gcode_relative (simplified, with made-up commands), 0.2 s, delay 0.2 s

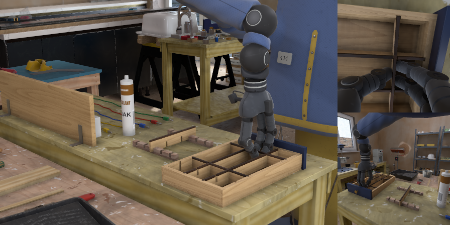R 604 172 44, -8 0 -100, -100 0 8, 0, tips 0 -12 176, 15 10 177, -15 10 178. Camera 1707 989 550, -66 -70 -28, -72 69 -2

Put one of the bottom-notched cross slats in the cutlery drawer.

G91 G1 X-0.2 Y0.2 Z0.6
